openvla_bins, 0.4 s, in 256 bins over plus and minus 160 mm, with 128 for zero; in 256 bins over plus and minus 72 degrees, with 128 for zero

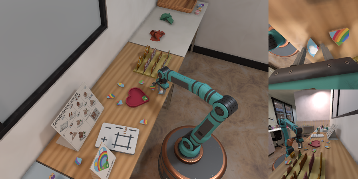R 234 16 1905, -1 67 75, -65 -57 50, 50. Base. Camera 1453, 1 -66 -75

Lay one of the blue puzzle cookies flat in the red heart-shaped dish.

128 128 128 128 128 128 96 128 128 128
